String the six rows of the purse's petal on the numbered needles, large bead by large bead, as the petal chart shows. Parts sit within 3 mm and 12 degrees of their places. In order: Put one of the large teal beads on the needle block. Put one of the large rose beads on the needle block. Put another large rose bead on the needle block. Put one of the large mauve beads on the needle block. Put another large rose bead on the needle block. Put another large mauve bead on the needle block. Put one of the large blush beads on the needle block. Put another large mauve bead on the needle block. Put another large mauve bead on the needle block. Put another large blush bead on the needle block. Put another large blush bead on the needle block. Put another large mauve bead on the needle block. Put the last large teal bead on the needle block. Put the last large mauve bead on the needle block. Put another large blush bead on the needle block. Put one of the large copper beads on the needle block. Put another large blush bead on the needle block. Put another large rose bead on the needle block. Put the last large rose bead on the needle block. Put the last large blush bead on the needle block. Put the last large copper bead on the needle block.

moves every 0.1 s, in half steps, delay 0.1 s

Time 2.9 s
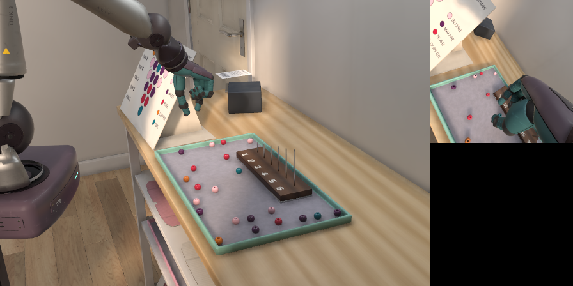C523 R482606557499600500566500575011t515528624i515565625m506544575r490540567l478539560e407499495

hold
hold
hold
hold
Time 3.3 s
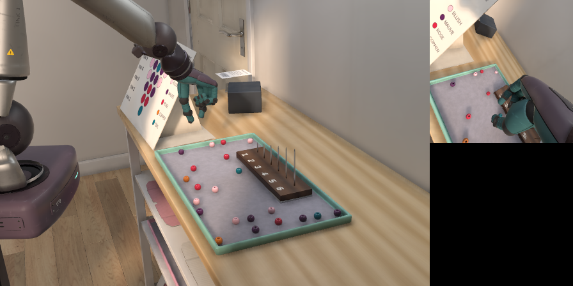C523 R483609557500600500565500576011t515528624i515565625m506544575r490540567l478539560e412500495

hold
hold
R496498498
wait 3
R508492496500498500500
R524490493500494500500
R552510487500482500500
